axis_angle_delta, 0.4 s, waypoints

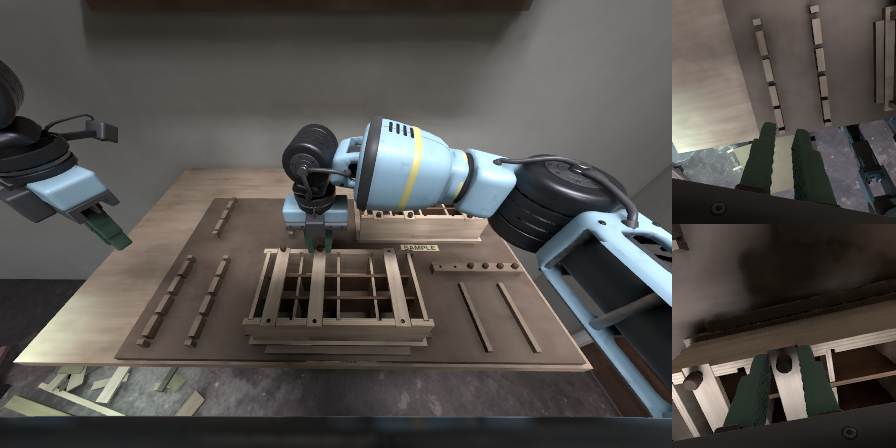R 472 35 1000, 0 0 -100, 0 -100 0, 25. L 399 344 1107, 0 0 -100, -42 -91 0, 16. Base. Head 0 45. Camera 169 0 1368, 71 0 -71, 0 -100 0

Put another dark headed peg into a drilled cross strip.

right position: 0.0 -0.1 0.6; rotation: -0.39 0.90 0.19 0.1
left position: 0.0 0.0 0.0
base: 0.0 0.0 0.0
head: 0.2 -0.1
